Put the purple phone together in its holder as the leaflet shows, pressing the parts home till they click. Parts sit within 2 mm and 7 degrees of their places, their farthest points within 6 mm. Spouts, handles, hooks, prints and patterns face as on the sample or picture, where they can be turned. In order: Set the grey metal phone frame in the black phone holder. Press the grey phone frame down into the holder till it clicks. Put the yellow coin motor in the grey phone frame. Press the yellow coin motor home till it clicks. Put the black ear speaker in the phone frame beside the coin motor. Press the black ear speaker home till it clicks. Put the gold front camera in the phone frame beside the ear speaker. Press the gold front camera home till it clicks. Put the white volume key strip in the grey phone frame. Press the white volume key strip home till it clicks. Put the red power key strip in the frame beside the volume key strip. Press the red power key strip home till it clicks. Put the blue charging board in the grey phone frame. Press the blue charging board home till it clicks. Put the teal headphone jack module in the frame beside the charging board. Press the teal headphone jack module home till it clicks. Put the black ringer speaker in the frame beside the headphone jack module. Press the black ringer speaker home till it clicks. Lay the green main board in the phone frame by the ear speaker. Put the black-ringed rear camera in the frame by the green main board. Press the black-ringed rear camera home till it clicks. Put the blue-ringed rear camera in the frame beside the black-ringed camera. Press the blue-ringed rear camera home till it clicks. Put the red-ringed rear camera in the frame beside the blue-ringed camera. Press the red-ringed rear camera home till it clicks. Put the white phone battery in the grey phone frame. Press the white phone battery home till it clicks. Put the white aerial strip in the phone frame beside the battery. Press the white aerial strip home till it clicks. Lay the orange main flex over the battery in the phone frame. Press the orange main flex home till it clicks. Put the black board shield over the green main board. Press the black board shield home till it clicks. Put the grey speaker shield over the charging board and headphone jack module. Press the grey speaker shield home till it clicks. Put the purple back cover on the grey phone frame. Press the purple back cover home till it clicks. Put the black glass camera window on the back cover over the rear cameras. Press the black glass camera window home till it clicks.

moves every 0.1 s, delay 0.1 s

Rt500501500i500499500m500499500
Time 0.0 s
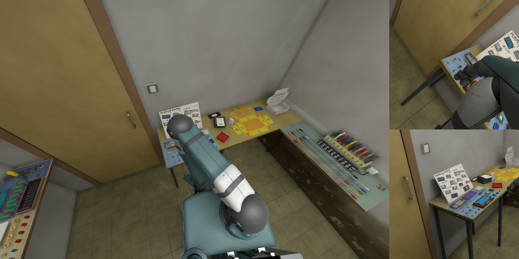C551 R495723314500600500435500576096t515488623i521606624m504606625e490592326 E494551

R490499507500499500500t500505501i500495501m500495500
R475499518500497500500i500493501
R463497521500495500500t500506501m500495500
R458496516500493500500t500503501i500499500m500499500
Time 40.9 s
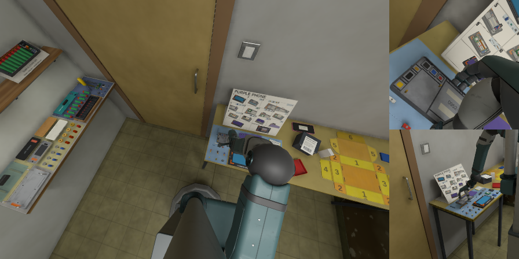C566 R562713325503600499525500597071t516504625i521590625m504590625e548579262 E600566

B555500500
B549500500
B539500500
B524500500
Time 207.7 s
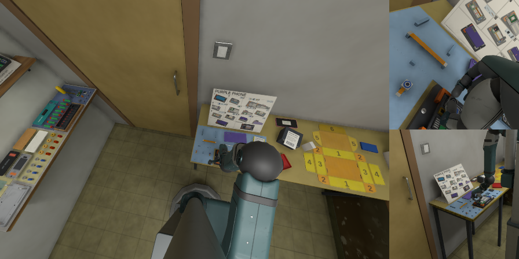C566 R546721303501600500521500598002t518533606i518558608m507544566e542581264 E600566

R500502500t500501500i500499500
Rt500499500i500501500
Rt500496501i500503500
Rt500495500i500505500
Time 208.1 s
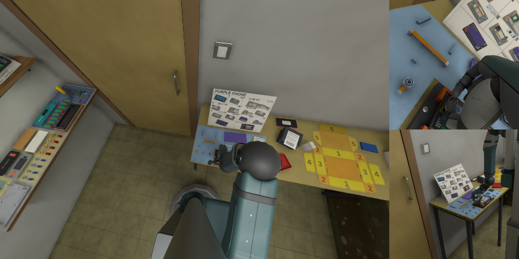C566 R546722303501600500520500598003t518533606i518558608m507544566e542582264 E600566

hold
hold
hold
hold
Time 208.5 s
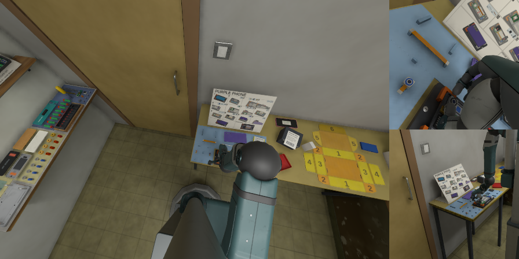C566 R546722303501600500520500598009t518529606i518563608m507544566e542582264 E600566

R500497500t500499501
R501495500
R504495503502500499500t500501500i500501500m500500502
R507496507504501499500m500500505
R508498508504502499500m500500506
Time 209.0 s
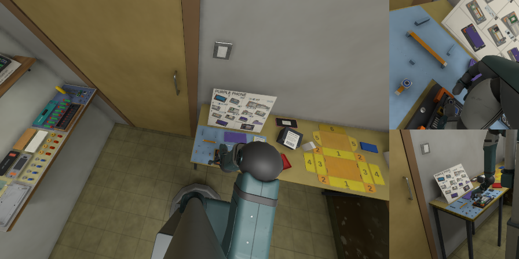C566 R547721304502600501520499598010t518528607i518563608m507544567e542581264 E600566

R508499507504501499500i499500500
R505499504m500500503
hold
hold
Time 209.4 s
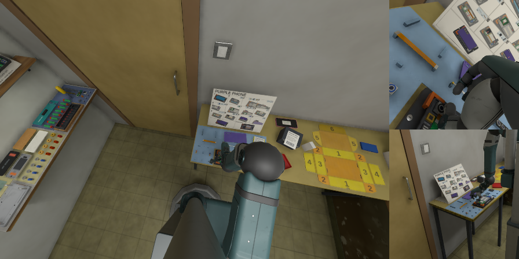C566 R550720307503600506521493598009t518530606i518564608m507543573e543582264 E600566

R500500500
hold
R495502501501500501500
R491503501501500502500
R493505501
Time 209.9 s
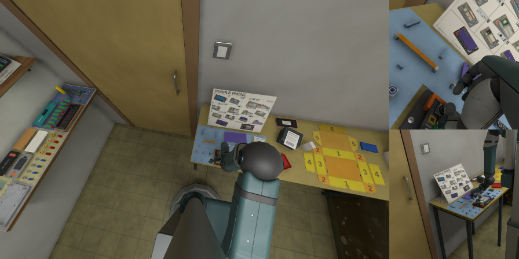C566 R549721307502600507521493597009t518530606i518564608m507543574e543582264 E600566

R497507500
R499507499
R500508498
R500508499t500498503
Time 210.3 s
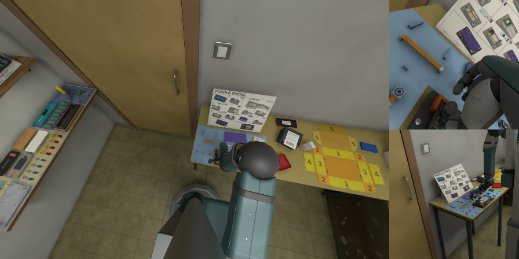C566 R548722308502600507521493597007t517532604i518564608m507543574e542584265 E600566

hold
Rt500496505
hold
Rt500495506
R500509499t500494506
R500511499t500494507
Rt500493507
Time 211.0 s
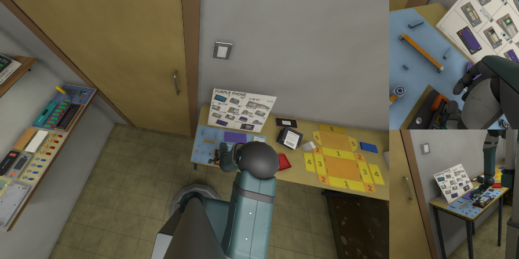C566 R548722308502600507521493597006t517533603i518564608m507543574e543584266 E600566

Rt500492508
Rt500491508
Rt500491508
R499510499t500489509
R499502498498500501500
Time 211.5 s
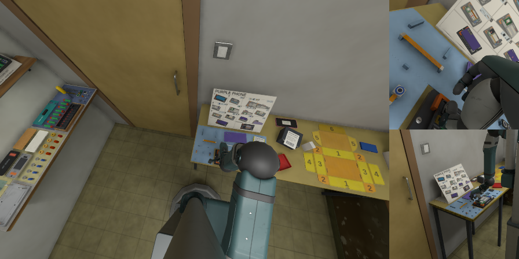C566 R548722308502600507521493597006t518532604i518564608m507543574e543584266 E600566

R499494496496500501500t500488509
R498490491496500501500t500488506
R497489489497500501500
R498493493t500503497
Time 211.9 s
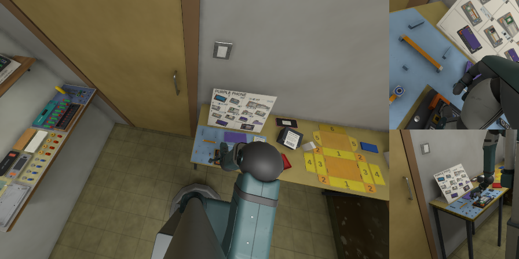C566 R547719305500600502522498598016t518523612i518564608m507543574e542580263 E600566

R500497498499500500500t500508494
hold
Rt500505497
B499500500
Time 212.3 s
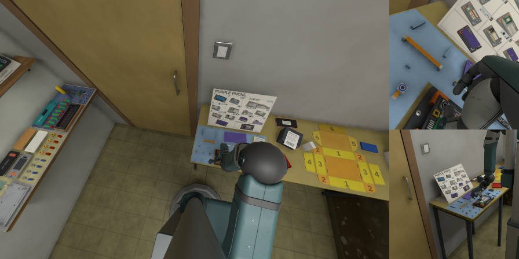C566 R547718303500600500522500598011t518527608i518564608m507543574e542578262 E600566

B490500500
B476500500
B465500499
B464500499
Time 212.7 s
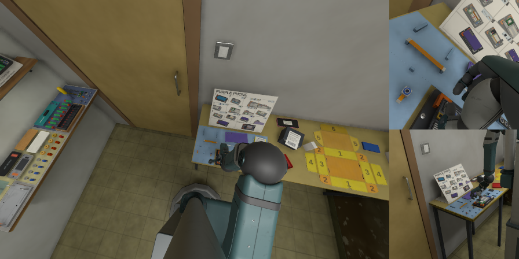C566 R546718304500600500522500598009t518530607i518564608m507543574e540578263 E600566

B475500499
hold
hold
hold
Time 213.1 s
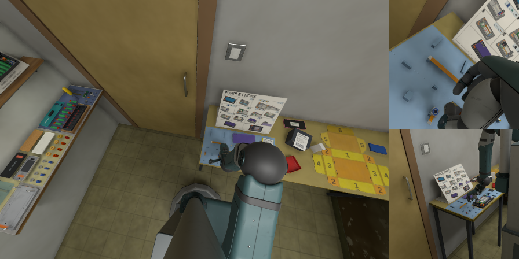C566 R548718303500600500522500598009t518530607i518564608m507543574e543578262 E600566

hold
hold
hold
hold
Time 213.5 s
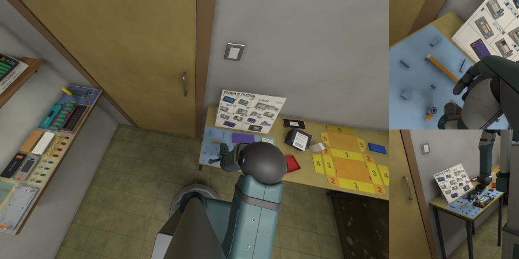C566 R547718304500600500522500598009t518530607i518564608m507543574e542578262 E600566

R497505495500498499500
R495509492500496498500
R496507493
hold
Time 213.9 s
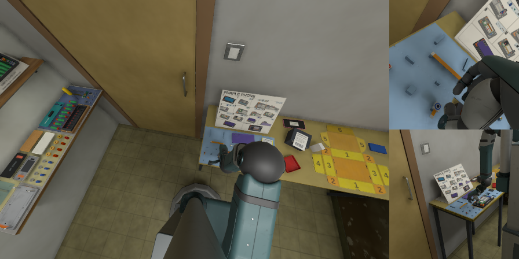C566 R546720302502600500519500598009t518530607i518564608m507543574e542579263 E600566

R500500500
hold
R500501500
R498503500
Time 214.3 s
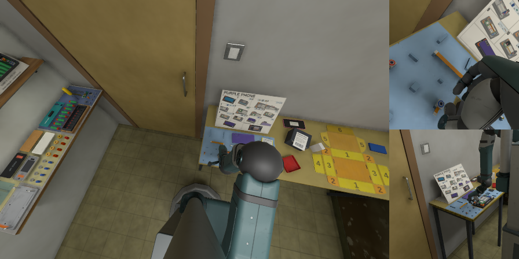C566 R546720301502600500518500598009t518530607i518564608m507543574e541580264 E600566

R496507500
R495510500
R496512500500500501500
R498509499
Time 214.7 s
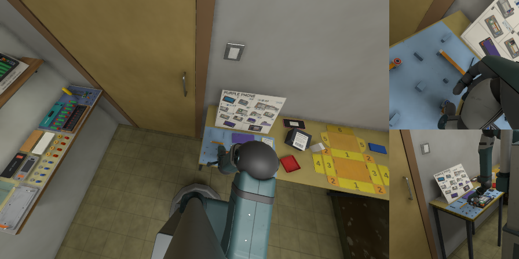C566 R544723301501600500518500598009t518530607i518564608m507543574e541582265 E600566

R499506499
hold
hold
Rt500503500i501495500
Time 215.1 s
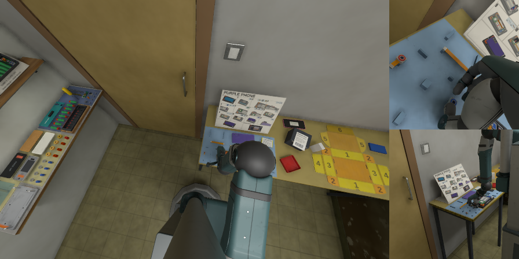C566 R544726301501600500518500598009t518530607i518564608m507543574e541585266 E600566

hold
Ri501494500
Rt500503500i501495500
Ri500495500
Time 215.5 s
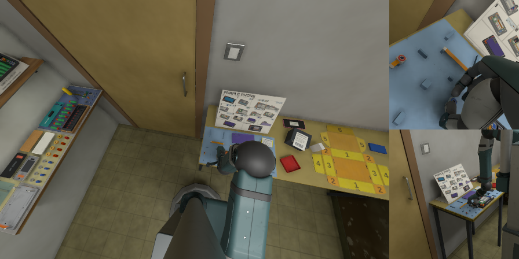C566 R544726301501600500518500598003t518533607i519558608m507543574e541585266 E600566

Rt500500499
Ri500498498
Rt501501498i501497497m500500497
Rt501503499i501497498
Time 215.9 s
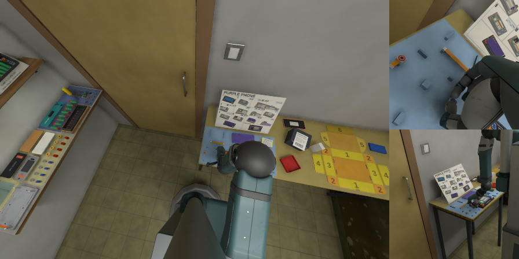C566 R544726301501600500518500598002t518533606i519556608m507543574e541585266 E600566

R500498500t500503499m500500497
R500495500m500500497
R500490500m500500497
R500486500m500500497
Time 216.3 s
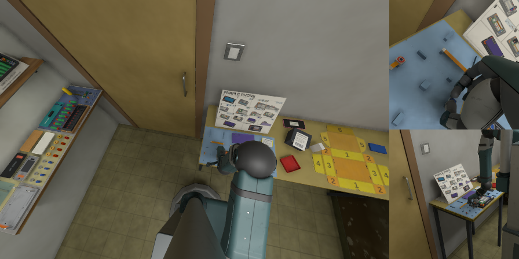C566 R544724301501600500518500598001t518534607i519556608m507544569e540584265 E600566

R500484500
R501484501
R501490501
hold
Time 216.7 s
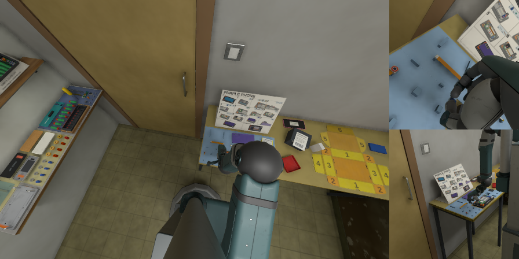C566 R544718302501600500518500598001t518534607i519556608m507544567e540578263 E600566

hold
B501500500
B510500500
B525500500
B538500500
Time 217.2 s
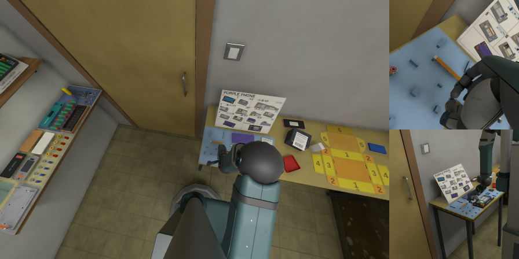C566 R545718301501600500518500598001t518534607i519556608m507544567e541577263 E600566

B543500500
B538500500
B524500500
hold
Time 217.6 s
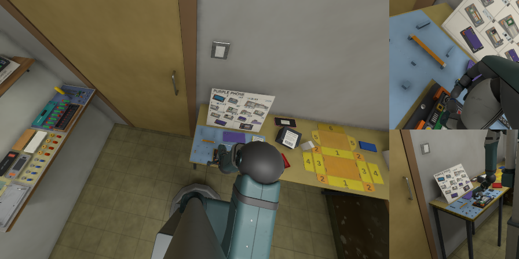C566 R543718302501600500518500598001t518534607i519556608m507544567e541577263 E600566

hold
hold
hold
hold
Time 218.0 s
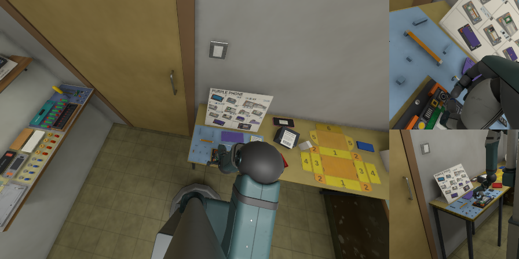C566 R544718302501600500518500598001t518534607i519556608m507544567e541577263 E600566

hold
hold
R503504504500501500500
R506507508500502501500
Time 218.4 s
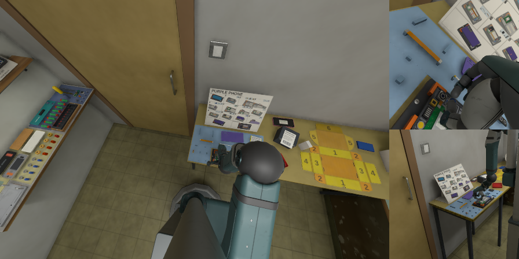C566 R544718302501600500518500598001t518534607i519556608m507544567e540577263 E600566

R504506506
hold
hold
hold
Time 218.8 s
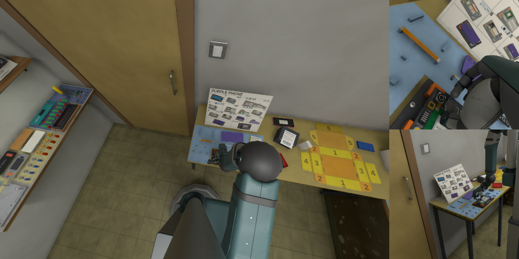C566 R545720304500600500520500598001t518534607i519556608m507544567e541580263 E600566

R501503500
R501506500
R501506500501501500500
R501504500
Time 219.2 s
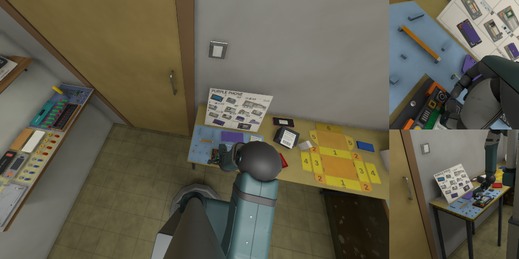C566 R546721304500600500520500598001t518534607i519556608m507544567e541581264 E600566

R500502500500500500500t500501500i500499500
Rt500499500i500501500
Rt500496500i500504500
R500501500t500495501i500505500
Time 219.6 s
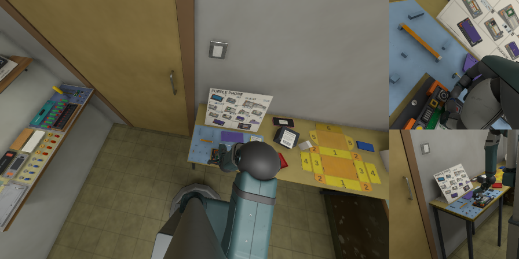C566 R546722304500600500521500598001t518533607i519556608m507544567e541582265 E600566

Rt500497500i499506500m500500501
Rt499500500m500500503
hold
Rt500501500m500500504
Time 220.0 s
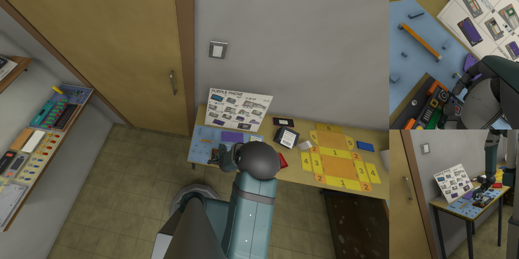C566 R546722304500600500521500598008t518529607i518563608m507543568e541582265 E600566

R500497500
R501495500
R503495503502500499500m500500501
R506496506504500498500m499500502
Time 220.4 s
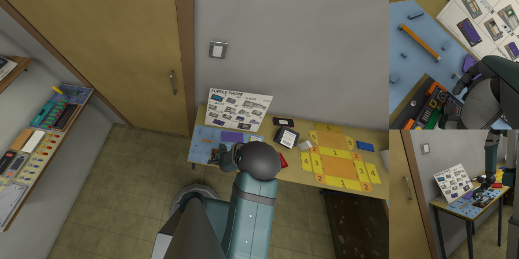C566 R546721304500600500521500598008t518530607i518563608m507543572e541581264 E600566

R507498507504500498500t500501500
R507499507504500498500
R505499504
hold
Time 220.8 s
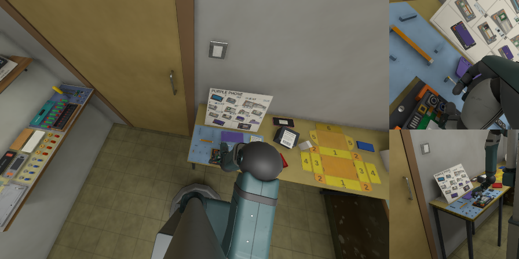C566 R548720307503600506520494598007t518531607i518563608m506543574e543582264 E600566

hold
R500500500
R499500500
R495502501501500501500
R491503501501500502500
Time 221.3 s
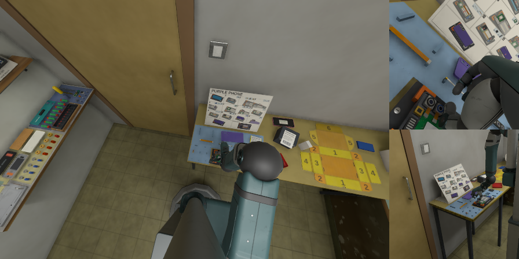C566 R549720308503600507520493598007t518531607i518563608m506543574e543582264 E600566

R492505501
R497507500
R500507499
R500508498t500498501
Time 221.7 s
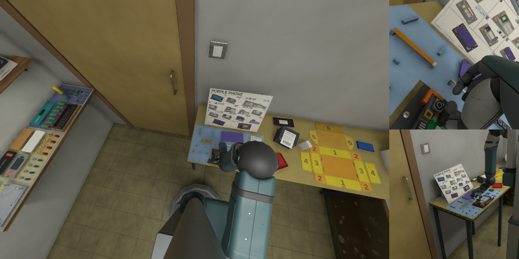C566 R546722308501600507521493598005t518533605i518563608m506543574e541584265 E600566

R500508499t500497502
Rt500496503
hold
Rt500495505
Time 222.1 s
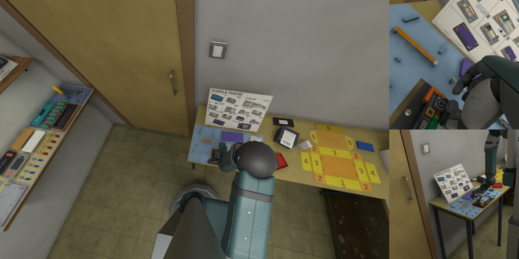C566 R546722308501600507521493598005t517533603i518563608m506543574e542585266 E600566

R500504500t500494505
R500498498498500500500
R499491496496500501500t500494505
R498488492496500501500t500494504
R498488490496500501500t500500501
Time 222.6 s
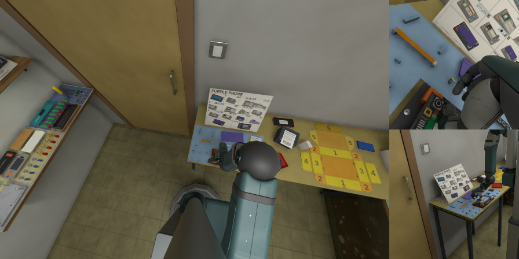C566 R546720306500600503521497598010t517528608i518563608m506543574e541582264 E600566

R499493493t500503498
hold
hold
hold
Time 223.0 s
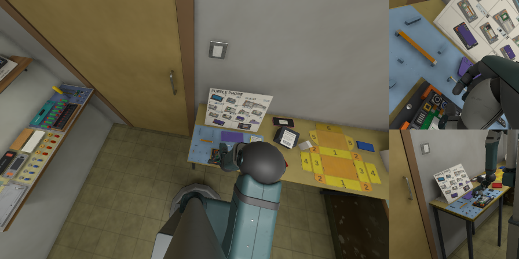C566 R546718304500600500521500598008t517530607i518563608m506543574e541578263 E600566

B499500500
B492500500
B479500500
B464500499
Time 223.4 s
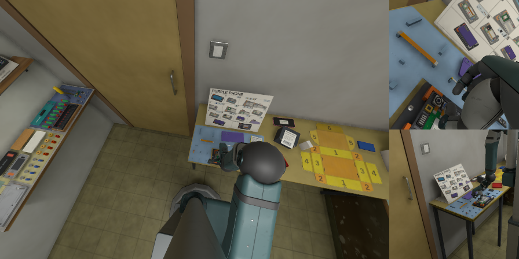C566 R545718304500600500521500598008t517530607i518563608m506543574e541578263 E600566

B451500499
B443500498
B441500498
B443500498
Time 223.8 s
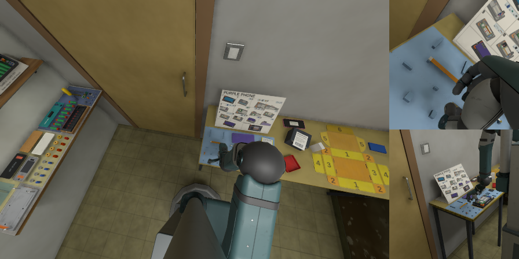C566 R546718304500600500521500598008t517530607i518563608m506543574e544578262 E600566

B448500499
B458500499
B471500499
B487500500
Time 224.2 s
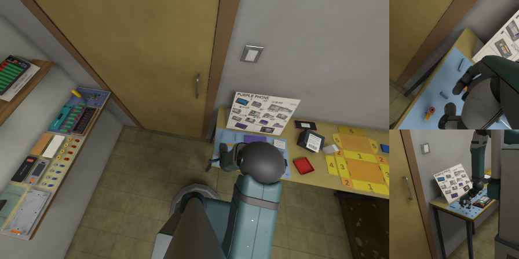C566 R546717304500600500521500598008t517530607i518563608m506543574e544578262 E600566

hold
hold
hold
hold
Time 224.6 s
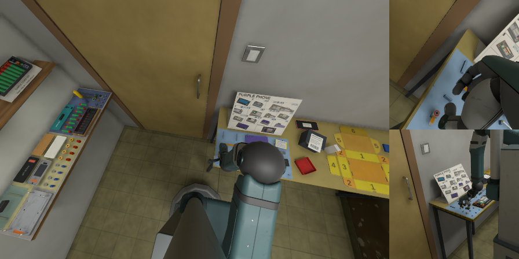C566 R545718304500600500521500598008t517530607i518563608m506543574e540578263 E600566

hold
hold
R502505494500499499500
R503510490499499498500
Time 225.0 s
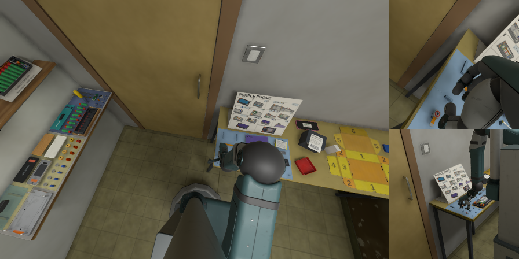C566 R546718304500600500521500598008t517530607i518564608m506543574e541578263 E600566

R503508492
hold
hold
hold
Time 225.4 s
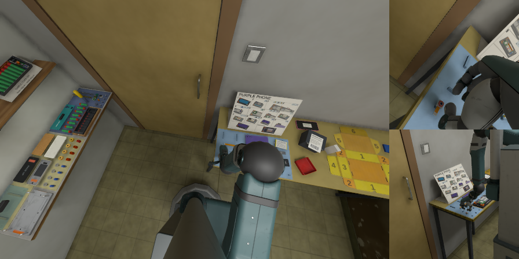C566 R547720301501600499520500598008t517530607i518564608m506543574e542580263 E600566

R497503500500499500500
R495506500
R495510499
R496512499
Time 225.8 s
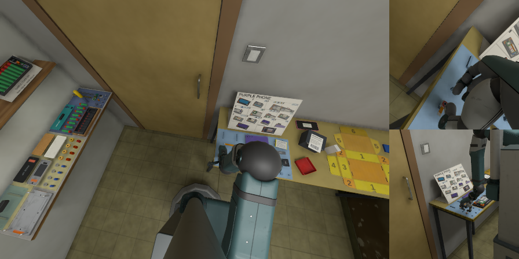C566 R546722301501600499519500598008t517530607i518564608m506543574e541581264 E600566

R498509500
R499506500500501501500
hold
hold
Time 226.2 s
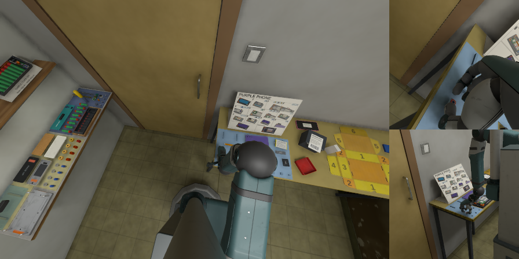C566 R545726301500600499520500598008t517530607i518564608m506543574e541585265 E600566

hold
Rt500504500i500495500
hold
Ri500494500
